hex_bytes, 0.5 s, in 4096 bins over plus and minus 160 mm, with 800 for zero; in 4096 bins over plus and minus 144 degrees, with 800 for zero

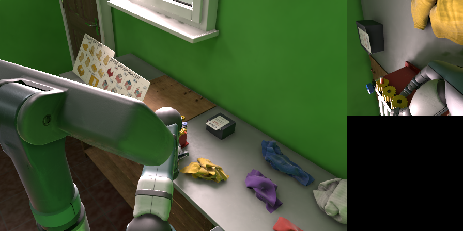R 29 917 1049, -15 -33 93, 38 85 36, 13, tips 16 27 125, 15 65 126, 7 44 67. Base. Camera 1890, 1 59 80, 100 -2 0

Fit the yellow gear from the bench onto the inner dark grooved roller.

7CB7FE8458067FC809FFF800800800800800800800800800800800800
